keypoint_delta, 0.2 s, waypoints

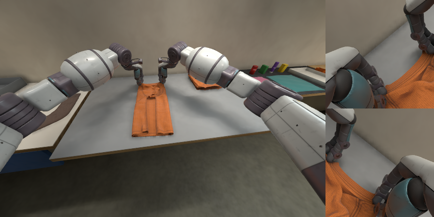R 1 380 715, -7 100 -3, -38 0 92, 0, tips 22 54 150, 31 70 154, 6 65 152. L -163 380 694, 6 100 -1, -12 0 -99, 0, tips 23 -52 150, 30 -70 154, 6 -66 152. Base. Head -8 42. Camera 1228, 0 67 74, 100 0 0

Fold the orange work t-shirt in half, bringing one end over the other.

R506455461498501515498498515t502517493i499483493m500497499 L505456462496501515496499515t501482493i498517494m500502499 B500499500 E500500
